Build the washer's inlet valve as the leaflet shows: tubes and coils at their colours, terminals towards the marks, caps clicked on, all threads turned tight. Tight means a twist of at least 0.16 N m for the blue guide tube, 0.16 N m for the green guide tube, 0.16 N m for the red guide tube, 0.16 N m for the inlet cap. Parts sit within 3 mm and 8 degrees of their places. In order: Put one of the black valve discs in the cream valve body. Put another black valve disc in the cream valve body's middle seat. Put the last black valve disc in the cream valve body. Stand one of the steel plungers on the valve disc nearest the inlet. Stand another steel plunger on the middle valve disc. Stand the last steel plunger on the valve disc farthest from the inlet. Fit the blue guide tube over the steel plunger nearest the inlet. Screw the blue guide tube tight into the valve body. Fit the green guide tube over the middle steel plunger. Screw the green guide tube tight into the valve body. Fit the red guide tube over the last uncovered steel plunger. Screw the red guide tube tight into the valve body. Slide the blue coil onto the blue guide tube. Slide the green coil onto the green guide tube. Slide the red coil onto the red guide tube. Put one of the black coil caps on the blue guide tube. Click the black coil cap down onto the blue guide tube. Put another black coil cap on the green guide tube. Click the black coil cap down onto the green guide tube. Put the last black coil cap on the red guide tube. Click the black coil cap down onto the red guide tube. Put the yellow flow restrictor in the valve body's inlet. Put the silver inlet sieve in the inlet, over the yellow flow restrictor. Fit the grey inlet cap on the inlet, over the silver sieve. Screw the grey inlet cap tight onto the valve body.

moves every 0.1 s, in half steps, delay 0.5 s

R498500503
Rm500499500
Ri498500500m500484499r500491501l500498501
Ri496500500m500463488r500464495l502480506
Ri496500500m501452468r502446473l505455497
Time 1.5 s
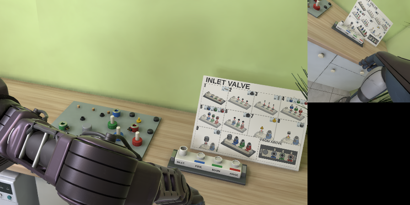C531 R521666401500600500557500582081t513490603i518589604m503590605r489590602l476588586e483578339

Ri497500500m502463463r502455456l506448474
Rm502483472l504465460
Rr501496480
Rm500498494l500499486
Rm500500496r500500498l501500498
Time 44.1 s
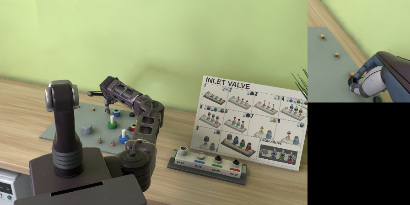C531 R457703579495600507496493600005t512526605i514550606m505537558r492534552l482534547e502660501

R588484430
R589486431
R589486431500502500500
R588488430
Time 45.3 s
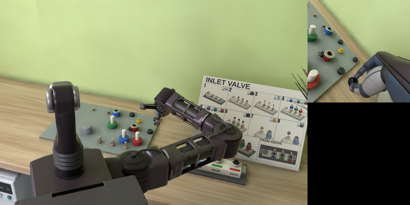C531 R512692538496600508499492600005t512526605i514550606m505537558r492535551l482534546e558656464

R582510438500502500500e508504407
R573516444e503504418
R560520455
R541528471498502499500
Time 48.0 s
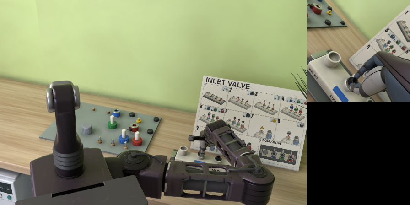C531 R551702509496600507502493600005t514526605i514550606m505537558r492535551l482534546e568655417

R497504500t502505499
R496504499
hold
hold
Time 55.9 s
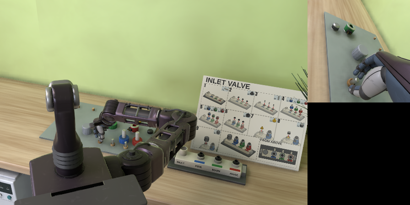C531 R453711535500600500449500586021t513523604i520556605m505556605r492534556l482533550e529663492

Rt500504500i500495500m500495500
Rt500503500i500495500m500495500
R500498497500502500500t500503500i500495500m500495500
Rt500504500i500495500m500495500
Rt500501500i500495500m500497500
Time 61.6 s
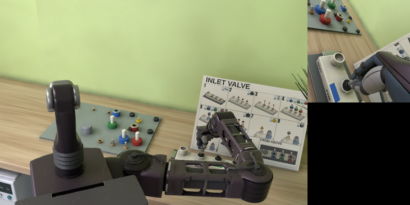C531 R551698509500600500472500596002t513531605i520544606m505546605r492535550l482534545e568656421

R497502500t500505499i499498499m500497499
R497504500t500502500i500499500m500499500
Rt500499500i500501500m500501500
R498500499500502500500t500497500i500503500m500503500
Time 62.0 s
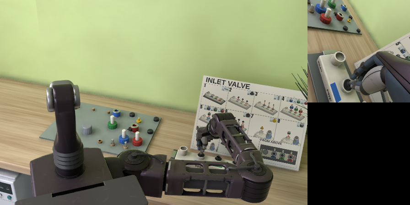C531 R551699509500600500472500596002t513531605i520544606m505546605r492535550l482534545e568656421

Rt500495500i500506500m500506500
Rt500491499i500513499m500510499r500500502l500499502
R497496500t500495500i500510500m500508500l501499502
R497490500i500506500m500504500l501499503
R494478501i500501500r500500502l501499502
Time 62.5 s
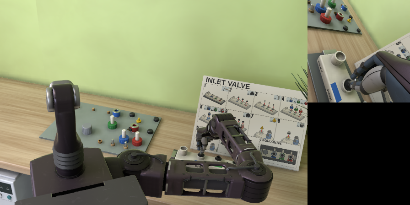C531 R551699509500600500472499596004t513529605i520545606m505547606r492535550l482534545e568656421

R489466502500498500500l500499502e500506507
R466464510500488500500r500500502
R438468517500478500500l500500501
R411478524498472499500r500500502
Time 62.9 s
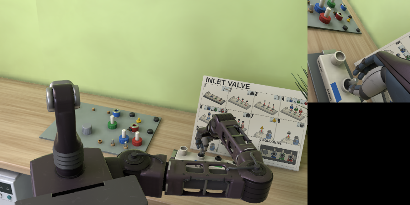C531 R551699509500600500473499596021t513522605i520556605m505556605r492535551l482533547e568656421

R396482528498468499500l500501501
R387490529500466500500
R387494529500464500500r500499501
R387496529500464500500
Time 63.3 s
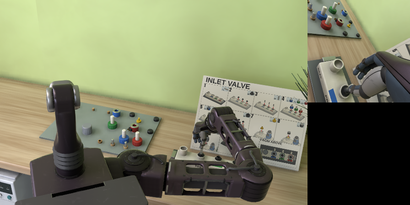C531 R547693510500600501468499595021t513523605i520556605m505556605r492534554l482532549e568657423

R387498529500464500500
R387502529502466501500
R387504529500466503500
R388506528499466502500
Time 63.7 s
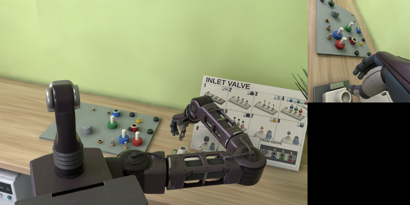C531 R526690516500600500447500585021t513523605i520556605m505556605r492534555l482533550e568655436

R388508528500466500500
R391512527502466501500
R395516525502468501500
R409520520502472501500
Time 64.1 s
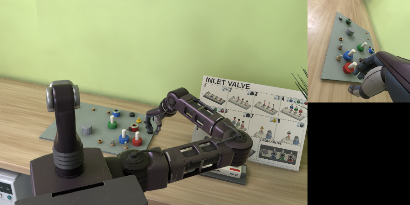C531 R503690522500600500427500569021t513523605i520556605m505556605r492533556l482533550e563654454

R427524516500476500500e451500551
R451528509500482500500e466498533
R474526506503488500500
R489518502
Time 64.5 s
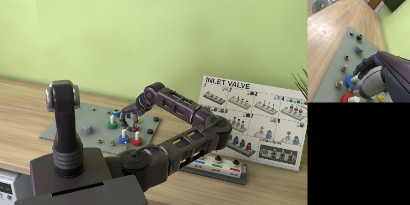C531 R480692528500600500413500549021t513523605i520556605m505556605r492533556l482533550e552655473

hold
hold
hold
hold
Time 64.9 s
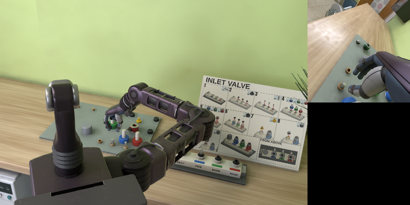C531 R467697532500600499406500534021t513523605i520556605m505556605r492533556l482533550e541655484

R500498497
R501498496
hold
R498498496
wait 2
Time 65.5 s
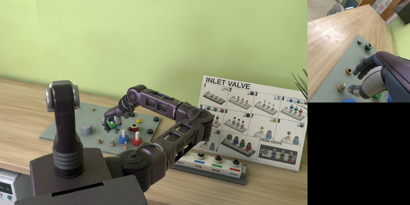C531 R466699532500600500406500533021t513523605i520556605m505556605r492533556l482533550e540656485

R498510499
R500520500
R500532500
R498536499
R498538499
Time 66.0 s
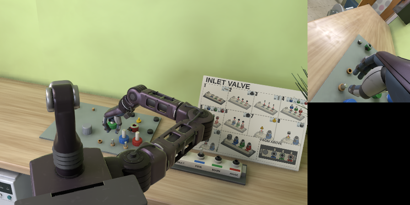C531 R466699532500600500406500533021t513523605i520556605m505556605r492533556l482533550e540656484

R498532499500500500500
R500522497
R500514497
hold
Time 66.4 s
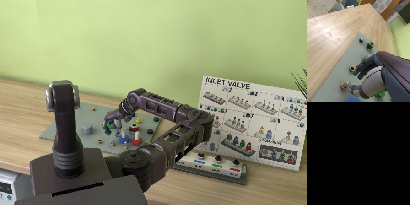C531 R466704532500600500406500533021t513523605i520556605m505556605r492533556l482533550e540658484

R498502499
hold
hold
Rt500507500i500496500m500495500
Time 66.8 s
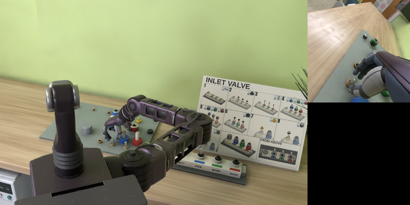C531 R466710532500600500406500533021t513523605i520556605m505556605r492533556l482533550e540660485

R497498498
R497498498500502500500i500495500m500495500
R498498499t500506499i500495500m500494499
Rt500506500i500495500m500495500
Ri500495500m500495500
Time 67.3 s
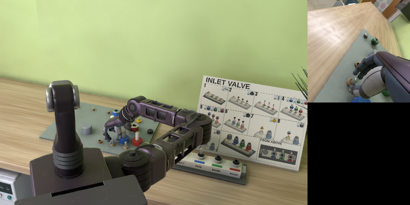C531 R466711532500600500406500533020t513523605i520556605m505556605r492533556l482533550e540661485

Rt500500499i500495500m501500500
R498498499500502500500t500504498i499498499m500498499r500500499
Rt501508497i499498499m500498498r500500498l500500498
Ri499499499r500500497
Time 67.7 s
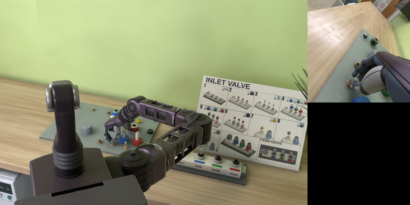C531 R466710532500600500406500534006t513531605i520550605m505549605r492533556l482533550e540660485

R498486496i499498499m500497499
R501470496500502500500t501506498i499497499r500500497l501500498
R514454495500508500500i499496499
R530446490500516500500l501500498
